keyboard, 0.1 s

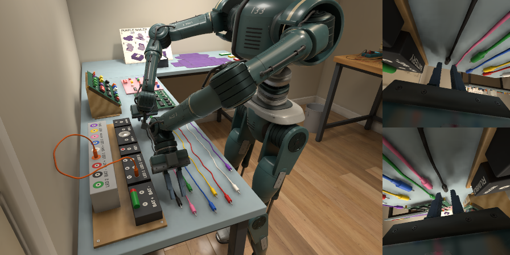R -227 515 1034, -25 71 66, -93 -1 -36, 22. L -41 515 540, 26 71 -66, 94 -2 35, 22. Base. Camera 1365, 0 48 88, 100 0 0

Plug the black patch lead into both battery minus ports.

R> f3 L> f4
